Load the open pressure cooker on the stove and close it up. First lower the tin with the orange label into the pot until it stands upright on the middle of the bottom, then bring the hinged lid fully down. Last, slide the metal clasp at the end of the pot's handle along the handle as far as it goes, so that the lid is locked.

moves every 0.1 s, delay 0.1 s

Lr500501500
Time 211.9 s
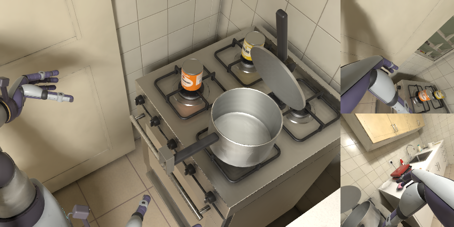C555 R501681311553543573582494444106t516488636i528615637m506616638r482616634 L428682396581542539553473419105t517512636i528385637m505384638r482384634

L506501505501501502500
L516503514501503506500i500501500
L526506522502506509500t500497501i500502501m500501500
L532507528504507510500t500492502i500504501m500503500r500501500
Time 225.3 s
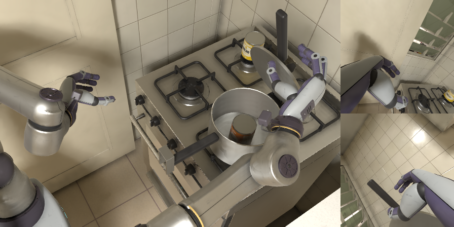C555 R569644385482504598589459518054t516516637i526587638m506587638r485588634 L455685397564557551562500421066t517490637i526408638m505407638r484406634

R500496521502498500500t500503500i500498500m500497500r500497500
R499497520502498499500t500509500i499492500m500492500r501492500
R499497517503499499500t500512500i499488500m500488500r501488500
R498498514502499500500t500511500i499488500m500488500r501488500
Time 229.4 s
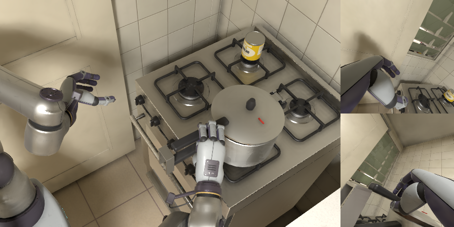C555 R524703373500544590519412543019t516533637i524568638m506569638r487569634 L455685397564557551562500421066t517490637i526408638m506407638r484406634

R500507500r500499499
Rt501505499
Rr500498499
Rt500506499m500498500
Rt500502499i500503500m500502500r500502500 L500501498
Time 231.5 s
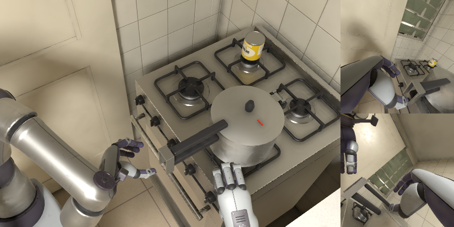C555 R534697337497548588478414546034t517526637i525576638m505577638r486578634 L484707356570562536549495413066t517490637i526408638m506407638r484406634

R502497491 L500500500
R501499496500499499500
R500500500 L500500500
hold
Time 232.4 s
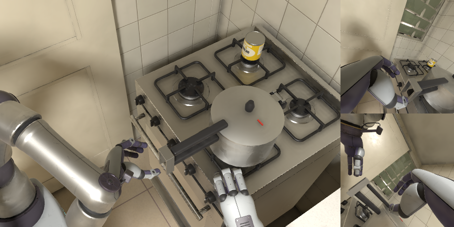C555 R535696334496549587472416546034t517526637i525576638m505577638r486578634 L487707355569562537550496413066t517490637i526408638m506407638r484406634

L523503503504497498500t500497500i500502500m500503500r500503500
L520503505504497498500t500492500i499508500m500509500r501508500
L515502505t500488500i499511500m500512500r501512500
L508501503501499499500t500489500i499512500m500512500r501512500
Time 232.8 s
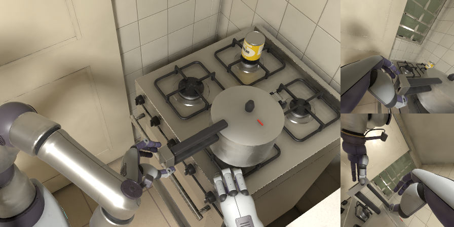C555 R535696334496549587472416546034t517526637i525576638m506577638r486578634 L496708357569558543553500415057t517485637i526412638m505412638r485411634

Lt500490500i499506500m500505500r500505500
Lt500497500m500501500r500505500
L500500500t500497500i500500499
Lt500498499i500505499m500503499r501506500
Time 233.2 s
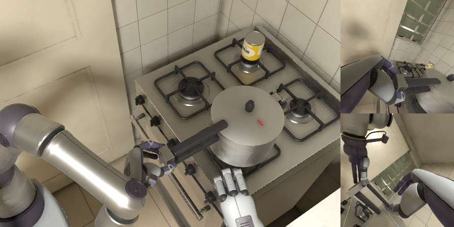C555 R535696334496549587472416546034t517526637i525576638m505577638r486578634 L497709358569558544554500416041t517476637i525419638m505419638r486421634

Lt500490498i499509499m500505499
Lt501483496i499513498m500507498
Lt501481495
Lt501481495i499513497m500507498r500503500
L501500500
L505500503t501483496i499512497
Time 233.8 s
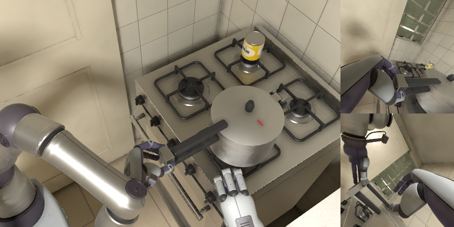C555 R535696334496549587472416546034t517526637i525576638m505577638r486578634 L497709358569558544554500416037t517475636i525422638m506421638r486425634

L509500505t501484497
L511500507i499511498m500506499
L512500507t501485497
L513500507t501486497i499509498m500505499
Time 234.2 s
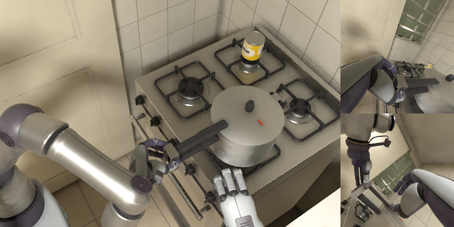C555 R535696334496549587472416546034t517526637i525576638m506577638r486578634 L501709360569558544554500416037t517475637i525422638m506421638r486426634

L512500507t501487497m500504499
L511500507t501489498i499508499
L509500506t501491498i499507499
L506500503m500503499
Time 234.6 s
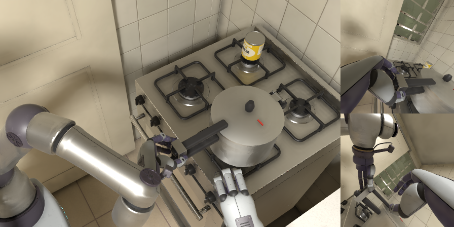C555 R535696334496549587472416546034t517526637i525576638m505577638r486578634 L506709363569558544554500416037t517475637i525422638m505421638r486426634

Lt501491498i500506498
Lt501491499i500505499
Lt501490498
Lt501491498
L501499501t500497500i500502500m500501500r500501500
L501498501t500501500i500499500m500499500r500499500
L501498501t500502500r500498500
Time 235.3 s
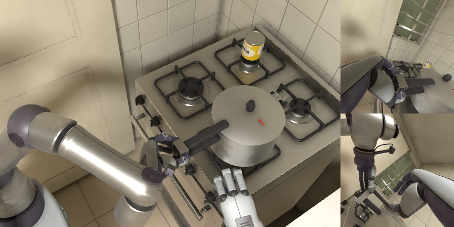C555 R535696334496549587472416546034t517526637i525576638m505577638r486578634 L507709364569558544554500416038t516476637i525422638m506421638r486426634

L500497501t500499500i500500499r500499500
L496495498t501500500i500500499
L491493495t501502500i500497500m500497500r500498500
L485489492t501508500i501491501m500492500r499488500
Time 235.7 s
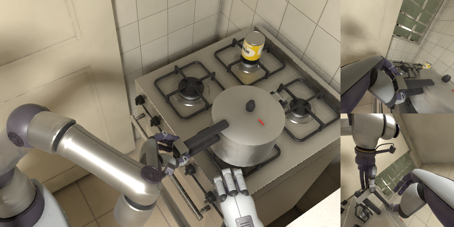C555 R535696334496549587472416546034t517526637i525576638m505577638r486578634 L506707363569558544554500416041t516478637i525421638m505421638r486425634

L480484490t500504500i500497501m500497500r499491500
L473480489t500506500i501494500m500494500r499489499
L468478490t500501500i500499500m500499500r500497499
L465478494t500506500i501493500m500493500r499493500
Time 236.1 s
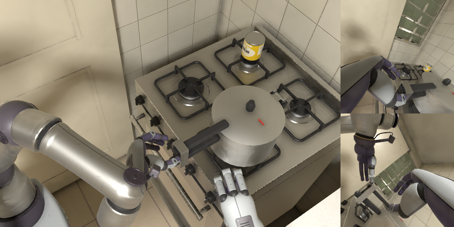C555 R535696334496549587472416546034t517526637i525576638m505577638r486578634 L498701359569557544553500415052t517484637i525416639m505415638r485415634

L467481499t500501500i500499500m500499500r500499500
L471484503t500506500i501494500m500494500r499494500
L479489504t500509500i501490500m500490500r499490500
L488494502t500509500
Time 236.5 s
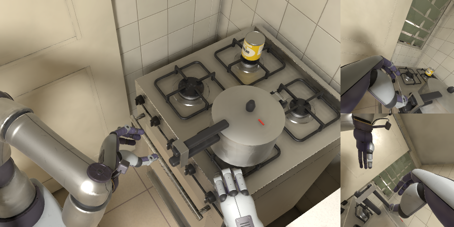C555 R535696334495549587472416546034t517526637i525576638m505577638r486578634 L484692358569557544553500415060t517488637i526411638m505411638r485410634

hold
hold
Lm500499500
hold
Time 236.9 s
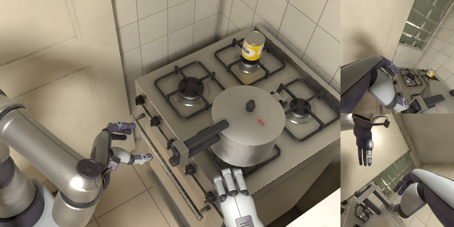C555 R535696334496549587472416546034t517526637i525576638m506577638r486578634 L481690358569557544554500416078t517496637i527401639m505401638r484400634

hold
hold
hold
hold
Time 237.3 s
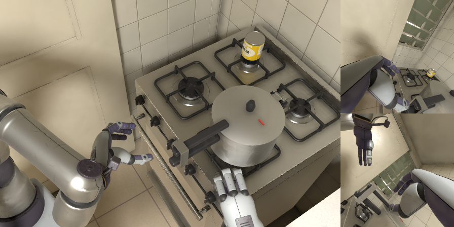C555 R535696334496549587472416546034t517526637i525576638m505577638r486578634 L481690359569557544554500416079t517497637i527401639m505401638r484400634

hold
